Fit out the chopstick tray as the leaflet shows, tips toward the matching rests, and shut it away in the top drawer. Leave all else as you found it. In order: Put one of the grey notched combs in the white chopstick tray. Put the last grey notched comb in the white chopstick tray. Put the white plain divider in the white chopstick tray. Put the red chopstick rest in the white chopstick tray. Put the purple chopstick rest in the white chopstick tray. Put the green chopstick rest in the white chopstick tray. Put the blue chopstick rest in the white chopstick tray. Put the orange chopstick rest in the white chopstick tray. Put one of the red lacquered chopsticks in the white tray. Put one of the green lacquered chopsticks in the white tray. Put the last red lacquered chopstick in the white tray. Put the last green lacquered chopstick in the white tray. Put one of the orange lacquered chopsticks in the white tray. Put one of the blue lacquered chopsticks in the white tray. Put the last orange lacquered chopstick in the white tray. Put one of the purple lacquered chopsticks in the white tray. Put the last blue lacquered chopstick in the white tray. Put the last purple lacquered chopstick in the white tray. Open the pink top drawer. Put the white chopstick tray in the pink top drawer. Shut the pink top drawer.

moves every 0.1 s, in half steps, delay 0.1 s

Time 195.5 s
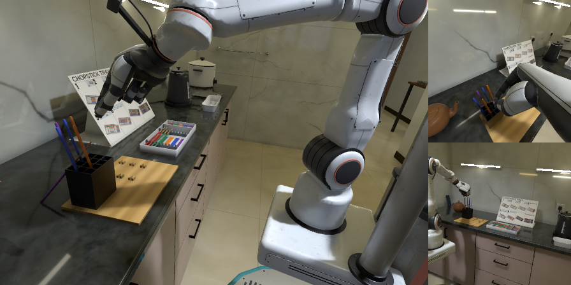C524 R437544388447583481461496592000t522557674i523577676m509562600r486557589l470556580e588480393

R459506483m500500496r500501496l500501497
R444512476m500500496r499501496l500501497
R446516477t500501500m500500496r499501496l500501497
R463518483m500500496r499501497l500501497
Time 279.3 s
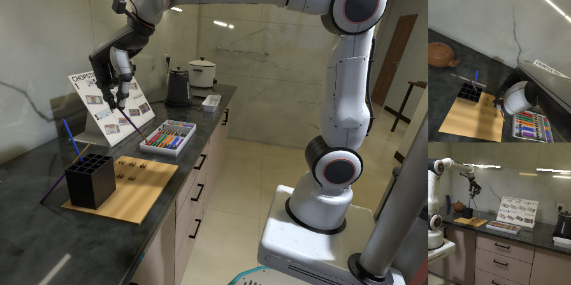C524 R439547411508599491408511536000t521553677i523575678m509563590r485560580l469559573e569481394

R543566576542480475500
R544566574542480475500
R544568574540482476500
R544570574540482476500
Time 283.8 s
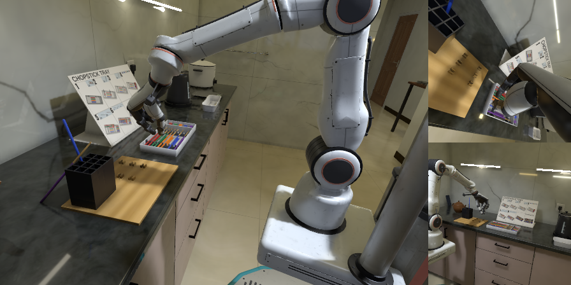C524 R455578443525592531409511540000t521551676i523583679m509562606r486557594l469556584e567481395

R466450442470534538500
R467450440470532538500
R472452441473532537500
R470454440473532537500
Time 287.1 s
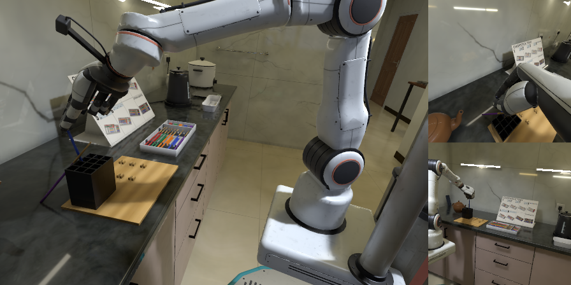C524 R414554391448583481461496592000t521553677i523579679m509562605r486557594l469556584e565482389

Rt501503499i501495499m500500498r500500498l501500498
Rm500500496r500500496l501501497
Rt500504499m500500495r500500496l501501496
Rm500500496r500501496
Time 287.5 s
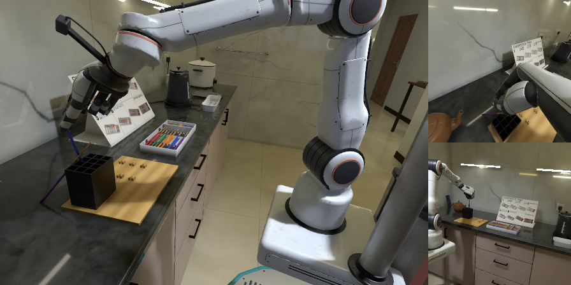C524 R414554391448583481461496592000t522553677i523577679m509562603r486557591l470556582e565482389

hold
Rm500500498r500501498l500500499
hold
Rt500502499i500498499
Rt501500500i500499500m500500501r500500501
Rt500499500i500501500l500500501
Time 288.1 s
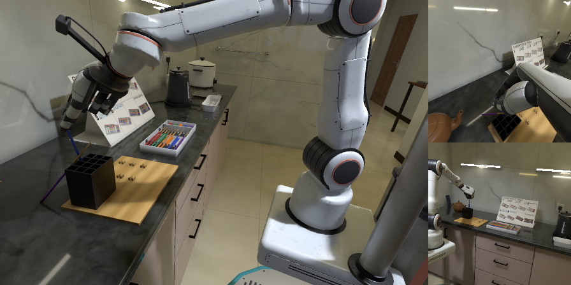C524 R414554391448583481461496592000t522553677i523577679m509562599r486558588l470557580e565482389

Rt500498500i500502500
Rt500497500i500503500
Rt500497500i500503500l501500500
Rt500498500i499505500m500500502r500499501l501500501
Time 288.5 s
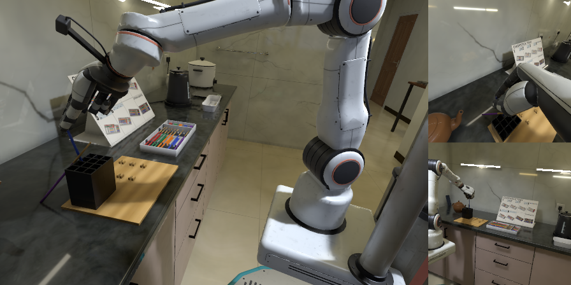C524 R414554391448583481461496592000t522551677i523579679m509562600r486558589l469557580e565482389

Rt500501500i499503499m500500503r500500503l501500502
Rm500500503
Rm500500503r500500503l500500502
Ri500500501l500499502
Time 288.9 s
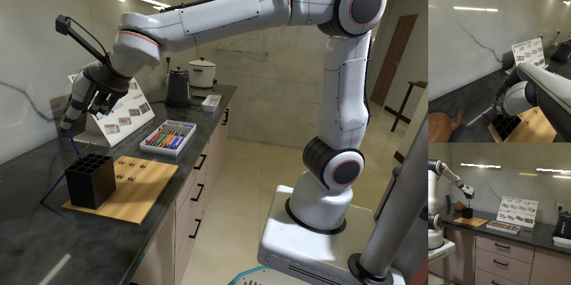C524 R414554391448583481461496592001t522550677i522582678m509562603r486558591l470557582e565482389

R502498501i500500501m500500502r500499502
Rt500505500i501495500
Ri501492499
Rt500505500
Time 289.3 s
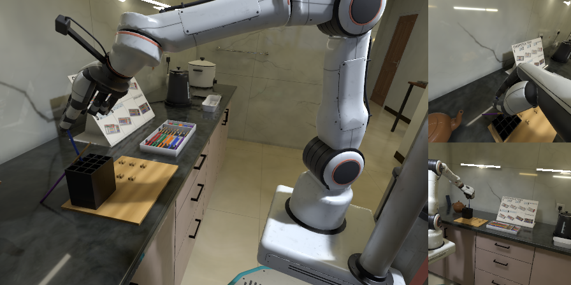C524 R414554391448583481461496592000t522553677i523580679m509562605r486557593l470555584e564482389

Rt500501499i500498499
Rt500504498i500497498m500500498r500500498l501500499
Rm500500496r500501496l501501497
Ri501496499m500500495r500500496
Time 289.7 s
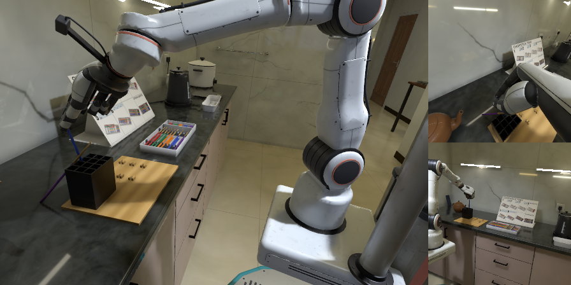C524 R414554391448583481461496592000t522554677i523578678m509562605r486557593l470555584e564482389

Rm500500496r499501496l500501497
hold
hold
Rt501507498i501493498m500500497r500501498l500500498
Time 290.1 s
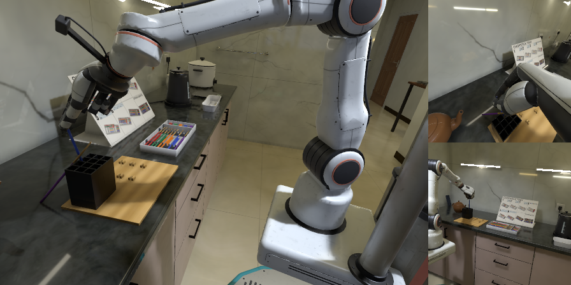C524 R414554391448583481461496592000t522554676i523578678m509562600r486558588l470557580e564482389

Rt501508498i501492498m500500496r500501496l501501497
Rm500500496l501501497
R502496501t501508498m500500496r500501496l501501497
R500488500i501492497m500500496r500501496l500501497
R498478499m500500496r500501496l500501497
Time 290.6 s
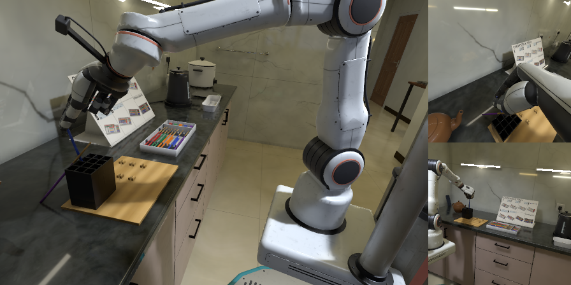C524 R414554391448583481461496592000t522554676i523577679m509563596r486559585l470558577e564482389

R498466496m500501496l500501497
R498462496r499502498
R498472499
hold
